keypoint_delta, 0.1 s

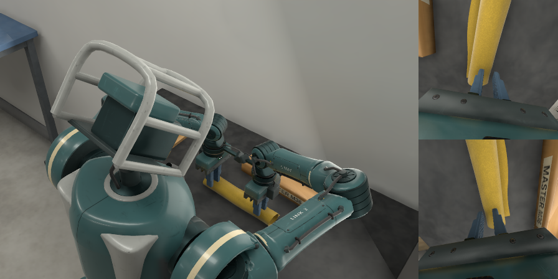R 153 1002 897, 0 100 1, 65 0 76, 20. L 18 1003 1012, 0 100 1, -66 0 -75, 20. Base. Camera 1050, 0 64 77, 100 -1 0

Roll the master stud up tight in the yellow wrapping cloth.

R515506516495499495501500501 L515506517496501496502501502 B500500500
